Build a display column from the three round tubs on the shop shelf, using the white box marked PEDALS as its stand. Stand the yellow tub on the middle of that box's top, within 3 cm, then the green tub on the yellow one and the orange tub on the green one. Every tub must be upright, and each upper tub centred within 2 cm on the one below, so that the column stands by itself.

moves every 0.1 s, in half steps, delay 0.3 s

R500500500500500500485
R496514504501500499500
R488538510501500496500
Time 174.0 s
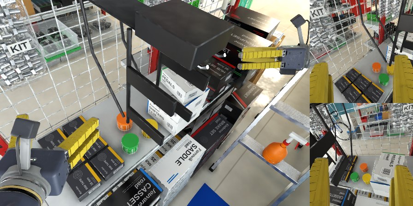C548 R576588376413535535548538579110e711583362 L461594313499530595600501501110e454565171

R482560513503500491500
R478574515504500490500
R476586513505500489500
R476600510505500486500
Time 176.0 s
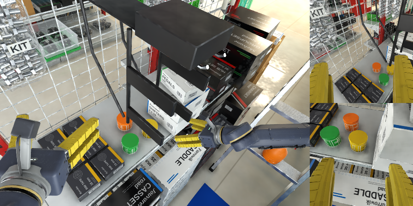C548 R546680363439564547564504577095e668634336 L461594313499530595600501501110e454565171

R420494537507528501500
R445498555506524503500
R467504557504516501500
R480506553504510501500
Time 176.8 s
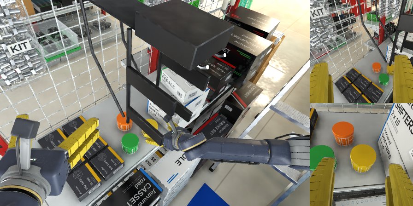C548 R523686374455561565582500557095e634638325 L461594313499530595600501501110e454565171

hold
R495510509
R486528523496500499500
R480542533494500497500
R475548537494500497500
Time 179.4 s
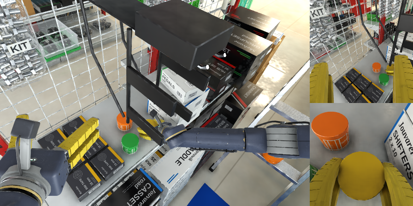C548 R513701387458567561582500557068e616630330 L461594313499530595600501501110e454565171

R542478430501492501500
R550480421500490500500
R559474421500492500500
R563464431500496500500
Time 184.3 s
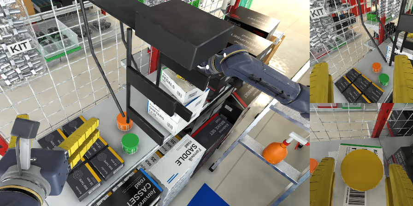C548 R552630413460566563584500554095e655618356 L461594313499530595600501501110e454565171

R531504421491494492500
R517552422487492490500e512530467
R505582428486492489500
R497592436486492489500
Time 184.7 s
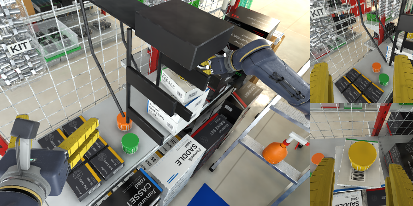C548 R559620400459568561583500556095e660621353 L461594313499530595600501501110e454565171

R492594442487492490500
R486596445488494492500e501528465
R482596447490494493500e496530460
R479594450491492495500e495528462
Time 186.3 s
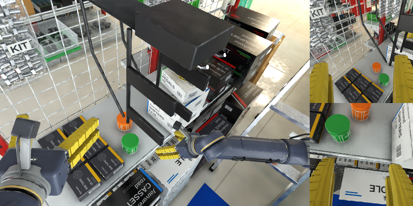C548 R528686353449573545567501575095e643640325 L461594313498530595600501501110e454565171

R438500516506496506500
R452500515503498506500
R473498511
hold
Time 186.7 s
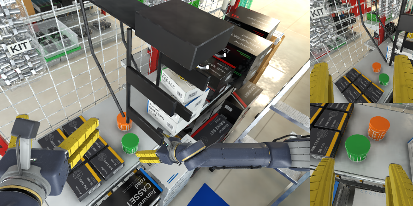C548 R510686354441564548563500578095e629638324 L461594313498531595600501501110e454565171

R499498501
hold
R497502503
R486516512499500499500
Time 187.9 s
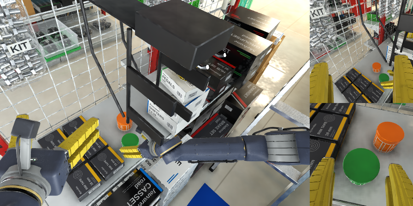C548 R495699363441566547562500578095e609630325 L461594313498531595600501501110e454565171

R497504503
hold
R500500500500500500460
R500500500500500500460
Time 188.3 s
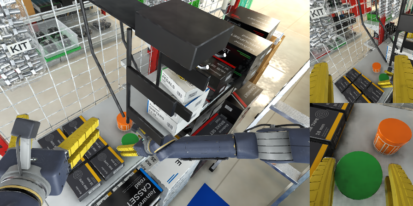C548 R493703367442567546562500578084e604627325 L461594313499530595600501501110e454565171

R500500500500500500460
R501500501500500500490
R501500501500500500490
R500500500500500500490
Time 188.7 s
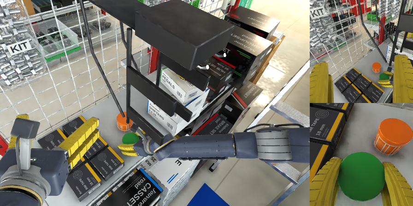C548 R493703367442567546562500578069e604627325 L461594313499530595600501501110e454565171

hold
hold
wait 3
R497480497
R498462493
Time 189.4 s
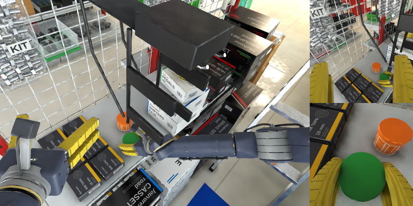C548 R493703367442567546562500578068e604627325 L461594313499530595600501501110e454565171

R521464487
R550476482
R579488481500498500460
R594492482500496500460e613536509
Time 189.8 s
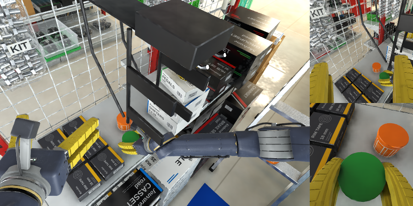C548 R494697365442567546562500578072e609629327 L461594313499530595600501501110e454565171

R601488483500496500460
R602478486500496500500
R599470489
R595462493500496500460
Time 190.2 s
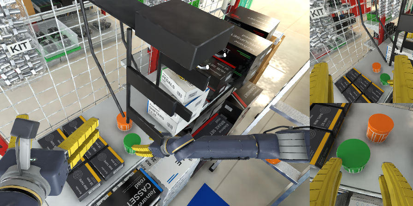C548 R513694361441567545561500579073e632636329 L461594313499530595600501501110e454565171

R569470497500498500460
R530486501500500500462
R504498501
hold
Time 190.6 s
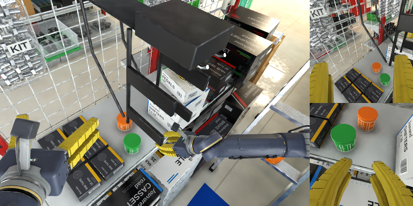C548 R532687359440567544559500581035e653636333 L461594313499530595600501501110e454565171

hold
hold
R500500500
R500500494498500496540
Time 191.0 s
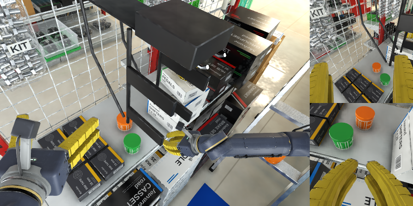C548 R533687359440567544559500581002e654636333 L461594313499530595600501501110e454565171

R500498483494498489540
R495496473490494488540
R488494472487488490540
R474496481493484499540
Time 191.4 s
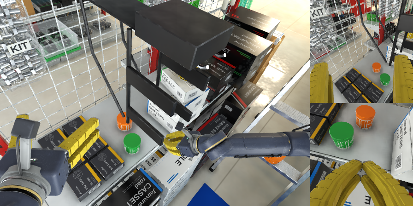C548 R533686358443570542559499581000e652636334 L461594313499530595600501501110e454565171

R450494497503486514540
R434498509510490521540
R427500519513496518540
R433504521510502512540
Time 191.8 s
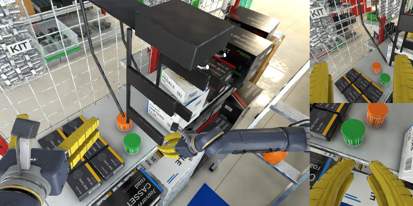C548 R526685354439571534551503586040e648634337 L461594313499530595600501501110e454565171

R445504520507504507528
R462504516507502504500
hold
R496500502
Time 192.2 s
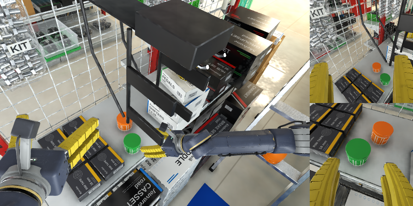C548 R512686358432563538550501587094e637634334 L461594313499530595600501501110e454565171

hold
hold
R487506496499504499500
R476514494499506499500
R466524501499504499500
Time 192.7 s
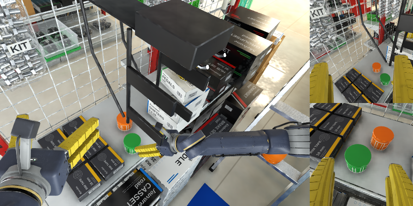C548 R510686359432561540550500587096e635634334 L461594313499530595600501501110e454565171

R465536516497502497500
R464542523497502494500
R465544522497500494500
R468538519498500496500
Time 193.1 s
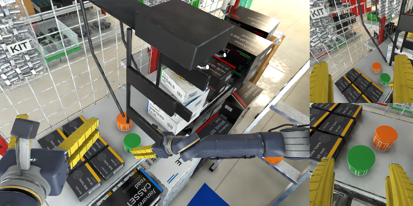C548 R504690359433562541553500585096e626633331 L461594313499530595600501501110e454565171

R472532518497500497487
R478526512497500497500
R485520510
R492512506
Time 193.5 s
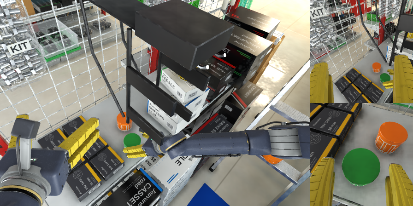C548 R497699364436565540553500585096e614629330 L461594313498531595600501501110e454565171

hold
R501500501
R501500501500500500460
R500500500500500500460
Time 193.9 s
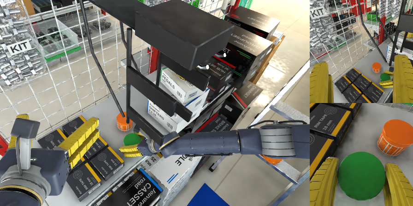C548 R494703366436566540553500585083e609627329 L461594313499530595600501501110e454565171

R500500500500500500460
R500500500500500500490
R500498500500500500490
R500500500500500500490
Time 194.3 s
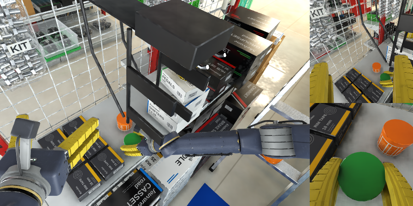C548 R494703366436566540553500585069e609627329 L461594313499530595600501501110e454565171

hold
hold
hold
hold
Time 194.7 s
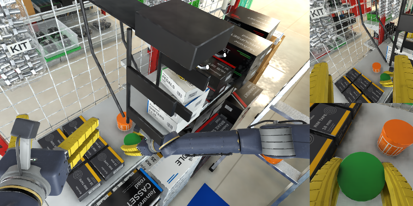C548 R494703366436566539553500585068e609627329 L461594313499530595600501501110e454565171

R499480499500506500500
R503462497500510500500e515512493
R528462491500512500500
R560476486500514500500
R587480484501514501500
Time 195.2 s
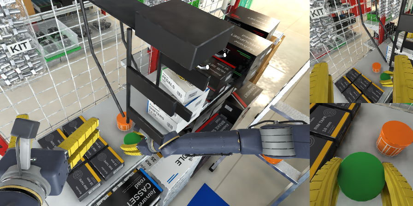C548 R494699366438567542556500583068e610628328 L461594313499530595600501501110e454565171

R599482484501512501500
R606480485501510501500
R604474489500510500500
R602464492500510500500
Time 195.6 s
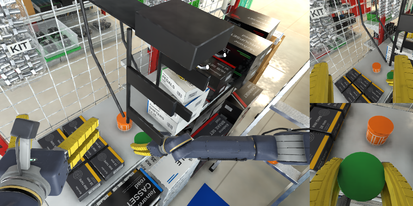C548 R511694362442567547564500577068e629637326 L461594313499530595600501501110e454565171

R598454496501510499500
R589442502501508499500
R578430511500508500500e571500498
R564418520500508500500
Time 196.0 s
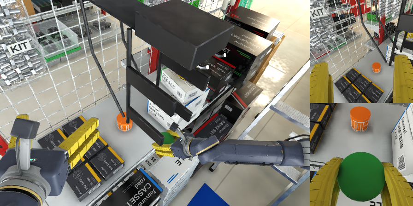C548 R534686360446567551569500572068e651641325 L461594313499530595600501501110e454565171

R550408526500508500500
R535402530500506500500
R523398533500504500500
R514398541501504499500
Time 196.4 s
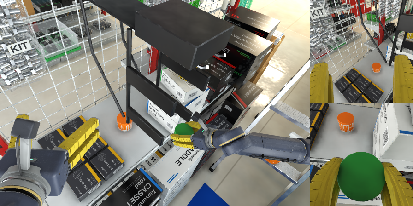C548 R548669364449567554573500569068e664639326 L461594313499530595600501501110e454565171

R505400547501504499500e475484532
R500402552500504500500
R496402557500504500500
R493406562500504500500
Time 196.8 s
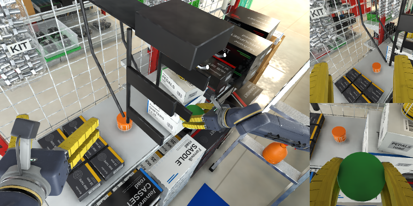C548 R552648372450567556575500567068e663636333 L461594313499530595600501501110e454565171

R492412564500504500500
R492418572500506500500e460464548
R492424578501508501500e461462546
R494436585501508501500e467458546
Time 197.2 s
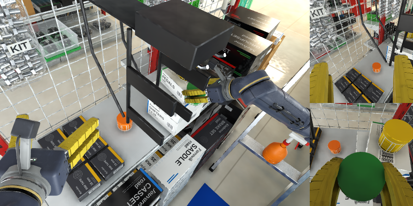C548 R551628385452567557576500564068e655629344 L461594313499530595600501501110e454565171

R494446588500508500500e471458545
R496462582500510500500
R499478574503510500500
R500496561503508500500
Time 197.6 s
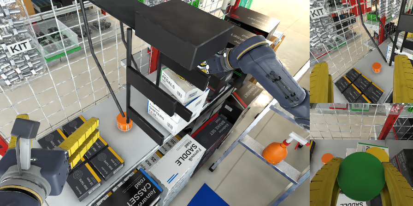C548 R549614403455567559580500560068e648620354 L461594313499530595600501501110e454565171

R500508547500506500500
R499508524
hold
R501500499
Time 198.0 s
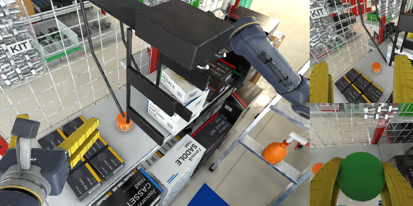C548 R549612417459567562584500555068e645614359 L461594313499530595600501501110e454565171

hold
R500502500
R500514500
R500528500
R500530500
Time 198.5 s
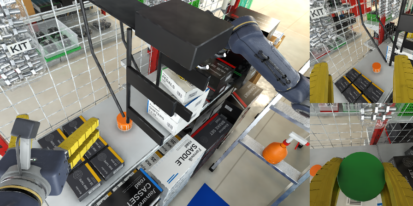C548 R549612418459567563584500555068e645614359 L461594313499530595600501501110e454565171

R500524500
R501518501
R501516501500500500524e501508493
Re498508493
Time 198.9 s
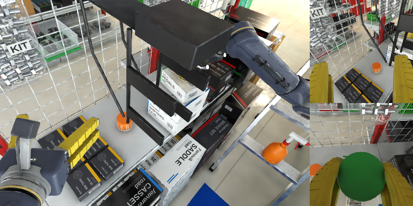C548 R549617418459567563584500555068e647616358 L461594313499530595600501501110e454565171

hold
hold
hold
hold
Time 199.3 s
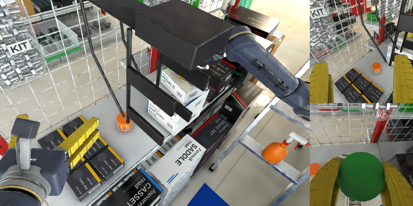C548 R549620418459567562584500555075e647617357 L461594313499530595600501501110e454565171

hold
hold
R508482486 L506524506497500500485
R518462470 L514548511494500500500
R527450460 L519566515493500499500
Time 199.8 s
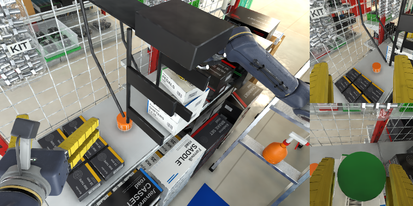C548 R549620418459567563584500555095e647617357 L461594313499530595600501501110e454565171

R531442453 L523578516491498497500
R537434447500500500500 L527590518489498497500
R537430444501498501500e499502499 L532596519487498499500
R534436450504498501500e497502497 L532600522487498499500
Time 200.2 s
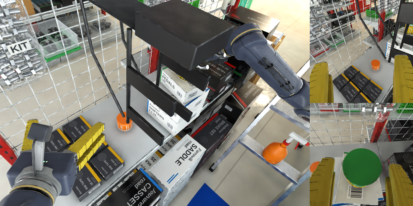C548 R553612412459566563584500555095e649617357 L464605315499534594600501501104e455574176

R530444457506498503500 L534602522487498499500
R525454465506498503500 L536600523487498499500e526574539
R521464473504498501500 L536598523486496500500
R512480484501498501500 L536600523486496500500
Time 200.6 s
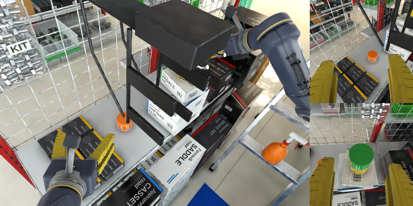C548 R561597400457564564583500556095e650618356 L471626320498543590600499502095e458588183

L539598526487496499500
L542596529489496500500
L543594530489494500500e549574544
L543592533489494500500e555574547
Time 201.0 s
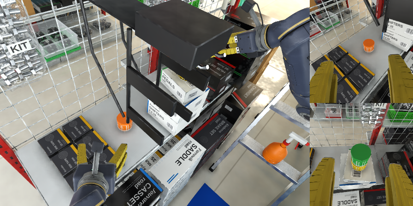C548 R565591396455561565582500557095e651617357 L479648325497551586600499504095e465603192

L545590537489494500500
L545584546490492502500
L547578553492492503500
L547570564496492504500
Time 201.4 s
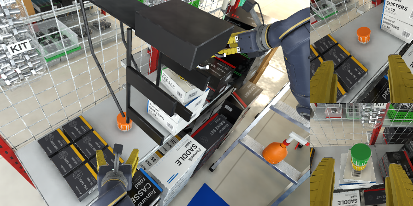C548 R565591396455562565582500557095e651617357 L488668332494558581600500508095e476619203

L540560577499490504500
L528544590502488504500
L509528597504488504500e573534589
L487508598509488503500
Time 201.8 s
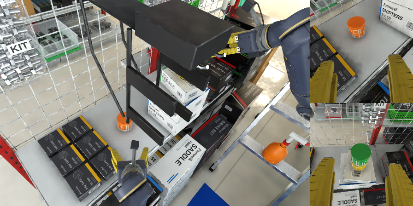C548 R565591396455562565582500557095e651617357 L498685345488561578599502513095e490631218

L470494593510486501500
L461484582511488500500
L462482566510492498500
R499500499 L463484550507494498500
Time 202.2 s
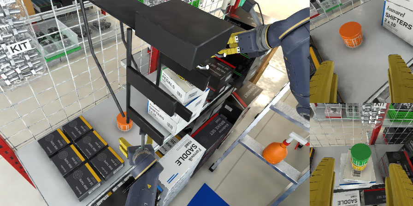C548 R565591396455562565582500557095e651617357 L498690366480557579598503522095e502636237

L470486540507494498500
R500500500 L482492522
L493496507
hold
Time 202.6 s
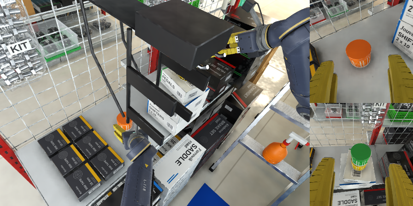C548 R565591395455562565582500557095e651617357 L491687379476553582596501528095e504633248

hold
L495518517500502500500
L489536534497504500500
L486544547
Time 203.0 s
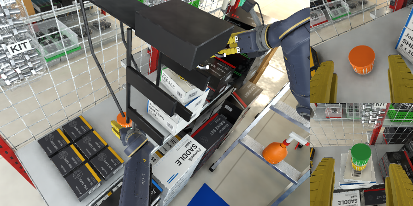C548 R565591396455562565582500557095e651617357 L489686381476552582596500529095e504633249

L484544546497502500500
L485542541
L484536537496500499500
L491528527
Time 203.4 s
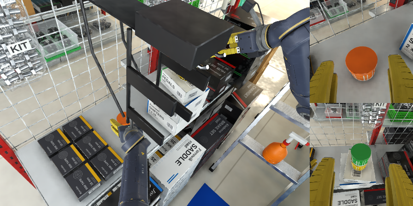C548 R565591395455562565582500557095e651617357 L487695390478553582596500526095e508628263

L495520520496498499487
L500516511496498499500
L500508508496500499500
L501506501
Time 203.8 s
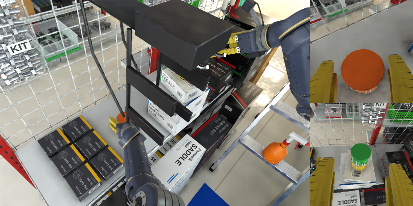C548 R565591395455562565582500557095e651617357 L484701396478555581596500526095e516620280

hold
hold
L501502501500500500460
L500502500500500500460
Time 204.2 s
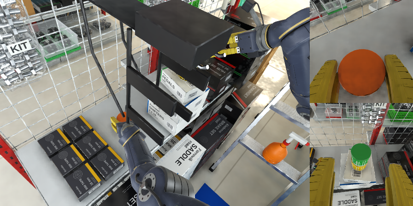C548 R565591395455562565582500557095e651617357 L484702397478556580596500526083e518617284

L501500501500500500460
L500498500500500500490
L501498501500500500490
L499500499500500500490
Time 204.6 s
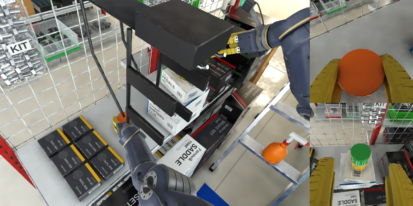C548 R565591395455562565582500557095e651617357 L484703397478556580596500526068e519617285

hold
L500500500
hold
hold
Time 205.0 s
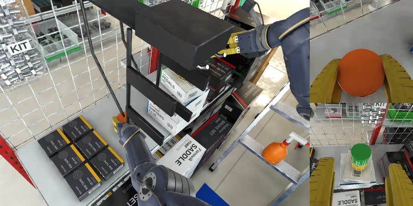C548 R565591395455562565582500557095e651617357 L485703397478556580597500526067e519617285

hold
L500492503500496500500
L499484504500492500500
L499476499500490500500
L501470493500490500500
